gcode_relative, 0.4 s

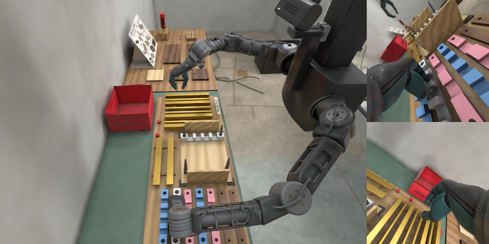R 600 -156 1019, 1 1 -100, 100 0 1, 22, tips 15 28 124, 21 65 125, 4 65 126, -12 66 122. L 626 423 825, 17 0 -99, 0 100 0, 3, tips 15 -33 124, 16 -59 125, 7 -44 68, -10 -41 59. Base. Camera 596 787 1698, -1 -71 -70, -100 3 -1

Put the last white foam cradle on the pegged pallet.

T1 G91 G1 X0.0 Y0.0 Z0.0 A0.0 B0.0 C0.0 S21.4
T2 G91 G1 X-3.3 Y-4.8 Z36.0 A-0.4 B-0.2 C5.1 S0.0
T2 M100 (middle) 0.0 -0.1 -2.9
T2 M100 (ring) 0.0 -1.1 -2.7
